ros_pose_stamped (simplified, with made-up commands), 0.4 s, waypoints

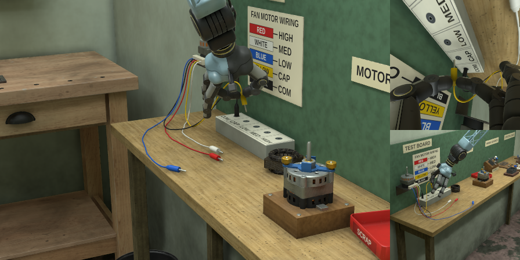R 841 -164 119, 56 27 -78, -67 71 -23, 4, tips 0 -16 158, 30 95 176, 0 11 161, -30 95 176. Camera -238 -1357 522, 59 76 -29, 78 -62 -3
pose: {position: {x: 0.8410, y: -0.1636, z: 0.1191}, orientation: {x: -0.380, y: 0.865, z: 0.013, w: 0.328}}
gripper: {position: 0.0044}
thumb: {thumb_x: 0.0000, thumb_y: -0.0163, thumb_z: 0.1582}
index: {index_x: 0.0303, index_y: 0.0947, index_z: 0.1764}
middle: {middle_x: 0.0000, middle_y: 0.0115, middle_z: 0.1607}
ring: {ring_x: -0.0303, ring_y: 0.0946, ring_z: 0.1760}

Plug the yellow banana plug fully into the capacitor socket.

pose: {position: {x: 0.8549, y: -0.1545, z: 0.1152}, orientation: {x: -0.263, y: 0.872, z: 0.085, w: 0.405}}
gripper: {position: 0.0000}
thumb: {thumb_x: 0.0000, thumb_y: -0.0023, thumb_z: 0.1490}
index: {index_x: 0.0303, index_y: 0.0948, index_z: 0.1764}
middle: {middle_x: 0.0000, middle_y: -0.0095, middle_z: 0.1468}
ring: {ring_x: -0.0303, ring_y: 0.0944, ring_z: 0.1761}
